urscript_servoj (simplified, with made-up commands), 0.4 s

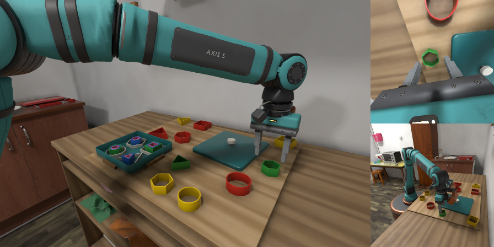R joints 28 23 81 0 76 -35, 786 -383 73, 0 1 -100, -13 99 0, 58. Base. Camera 304 -543 340, 65 68 -34, 71 -70 -5
servoj([0.4872, 0.3993, 1.4148, 0.0051, 1.3241, -0.6149])
rq_move(120)
set_base([0.000, 0.000, 0.0000])

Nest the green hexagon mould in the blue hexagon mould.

servoj([0.4911, 0.4073, 1.4076, 0.0023, 1.3209, -0.6182])
set_base([0.000, 0.000, -0.0001])
